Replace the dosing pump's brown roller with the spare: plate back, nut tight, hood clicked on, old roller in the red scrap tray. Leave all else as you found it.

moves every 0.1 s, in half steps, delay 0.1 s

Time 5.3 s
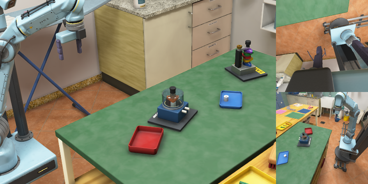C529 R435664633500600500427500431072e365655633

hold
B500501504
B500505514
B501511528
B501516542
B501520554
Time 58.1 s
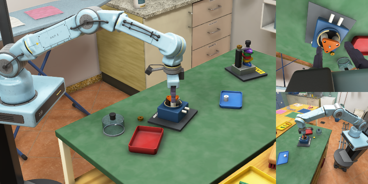C529 R524707619500600500499500400054e449636644

hold
hold
R500500500500500500460
R500500500500500500460
R500500500500500500460
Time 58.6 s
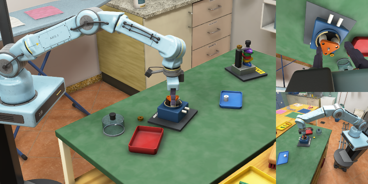C529 R524708618500600500499500400053e449637644

R500500500500500500460
R500500500500500500490
R500500500500500500490
R500500500500500500490
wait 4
R500490500
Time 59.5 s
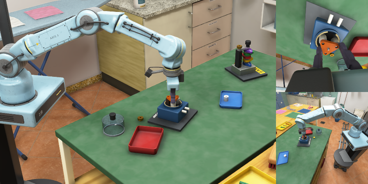C529 R524708618500600500499500400041e449637644

R500480500
R500476500
R495478504
R473486519
R447494535
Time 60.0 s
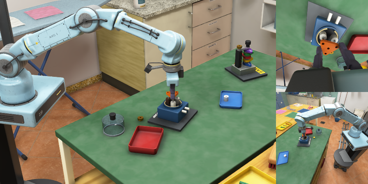C529 R523703619500600500499500400041e448634644

R430504546
R422514549e455430545
R424530548
R433546543
R451568529500500500500
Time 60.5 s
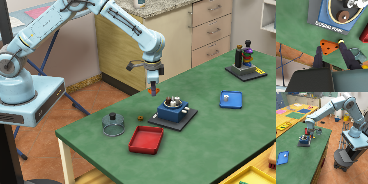C529 R504708631500600500499500400041e437617654

R469580520
R485572512
R495556504
R499530498
hold
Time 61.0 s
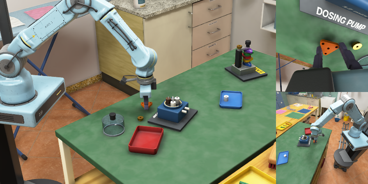C529 R498726635500600500499500400041e440620656

hold
hold
R500510500
R500518500
R500518500
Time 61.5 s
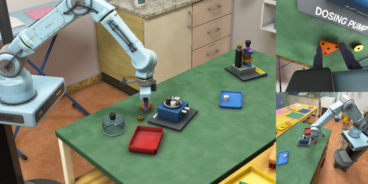C529 R498728635500600500499500400041e441621655

R500512500500500500513
hold
hold
R500500500
hold
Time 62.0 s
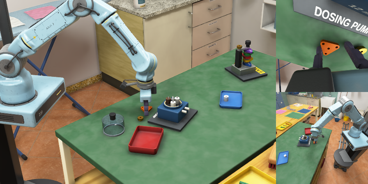C529 R498729635500600500499500400054e441622655

hold
R501486504500502500500
R505468502500504500500
R519448493500510500500
R533434479500518500477
R548434469500522500500
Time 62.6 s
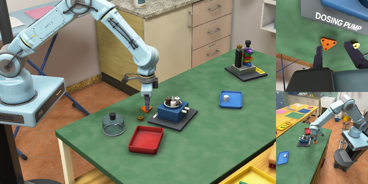C529 R500721634500600500493500400054e440620656

R560438460500522500500
R566446455500520500500
R566450455500520500500
R555468464500518500500
R539484474500516500500
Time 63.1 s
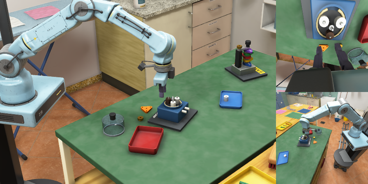C529 R518705623500600500472500404031e445628650

R520494486
R507498495
hold
hold
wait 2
R499512498
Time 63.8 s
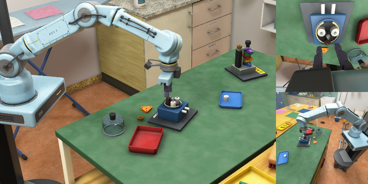C529 R521704621500600500469500405031e447632649

R500526496
R500530496
R499526496
R496520495
R497514493
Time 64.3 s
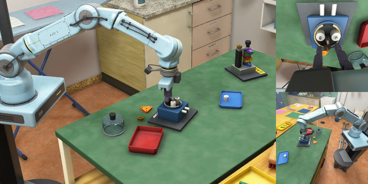C529 R520710620500600500469500405031e448634648

hold
R500502500
R500500500500500500469
hold
R500500500
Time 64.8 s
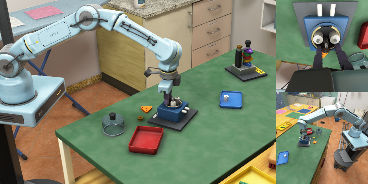C529 R520711619500600500469500405023e448634647

hold
hold
hold
hold
hold
R500488500
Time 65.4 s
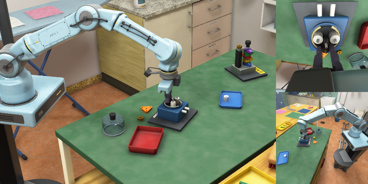C529 R520711619500600500469500405018e448634647

R500476500
R500470500
R500470500
R499470496
R493472488
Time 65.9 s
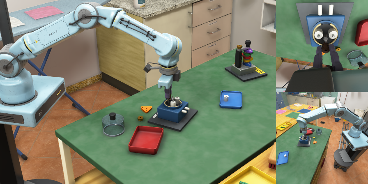C529 R520706619500600500469500405018e447632648

R478486459
R463502431
R456516414e487490462
R454522413
R454528413
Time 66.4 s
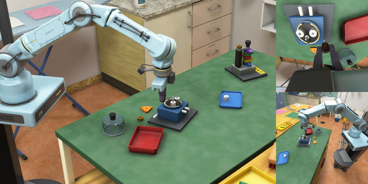C529 R512704603500600500469500405018e443628639

R454528413
R454528413
R454530415
R463530433
R476526454
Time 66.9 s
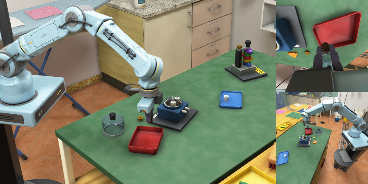C529 R500712580500600500469500405018e440630625

R487516477
hold
hold
hold
R500518500
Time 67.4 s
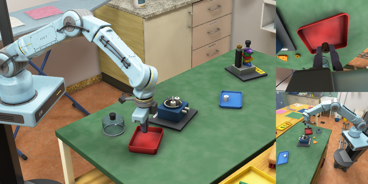C529 R497715576500600500469500405018e439631623

R500536500
R500546500
R500544500
R500532500
R502516499500500500513
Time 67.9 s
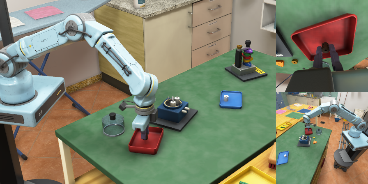C529 R497725576500600500469500405018e441636622

R500508500
hold
hold
hold
hold
R501484504
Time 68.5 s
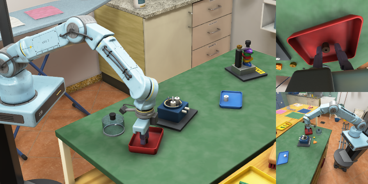C529 R497726576500600500469500405031e442636622

R502468506
R501458504499494498500
R499452503500484494500
R497430503498460488500
R498410507495438482500
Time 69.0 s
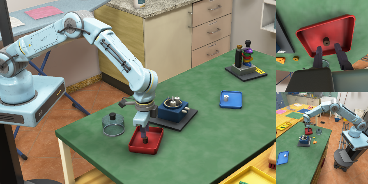C529 R497716577503600500478500402031e437627623

R510414515489424478500
R525430527486418475500e457446506
R546456542482418477500e473466508
R561480552479420478500
R572500558477426479500
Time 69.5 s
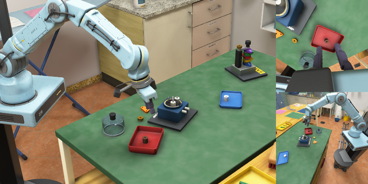C529 R503698583523597498541488410031e427615623

R575512561475430480500
R578518562471434481500
R579518560469434480500
R579518560467436481500
R582516558464438479500
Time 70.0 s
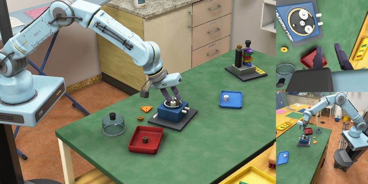C529 R525701600545589496584456467031e432620625

R583516560462440480500
R585516559459440482500
R584516558457442482500
R585514559454444481500
R584512558452446482500
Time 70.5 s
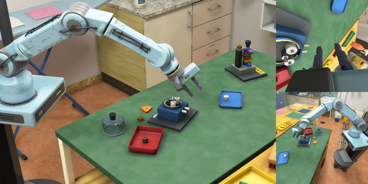C529 R548705617562578495574443534031e443632629

R587512559450448483500
R587514559448450482500
R587516559443450481500
R581528554437450481500
R571542545435452480500
